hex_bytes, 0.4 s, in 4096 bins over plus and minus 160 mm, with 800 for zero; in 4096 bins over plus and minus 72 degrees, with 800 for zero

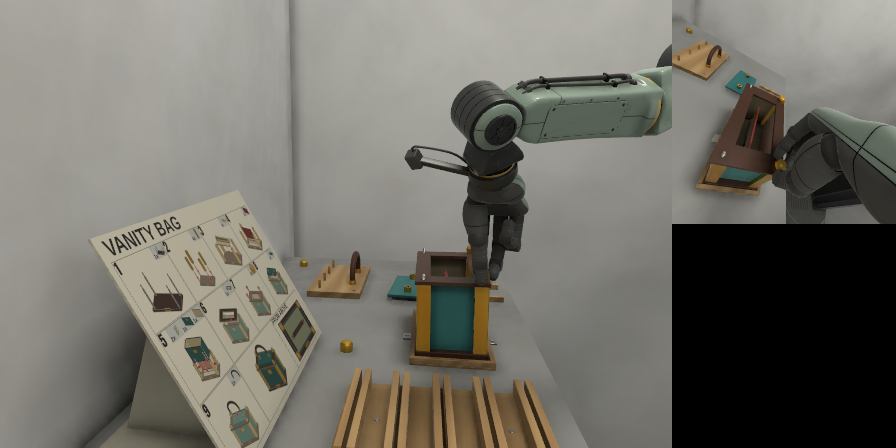R 227 217 773, -1 100 0, 49 1 87, 14, tips 17 37 149, 31 72 150, 7 69 150, -14 52 67. Base. Camera 373, 0 18 98, 100 1 0

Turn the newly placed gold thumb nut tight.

8078087F87FE80065EC4480E79B7F88018627F57FE8907FD8007E5833800800800
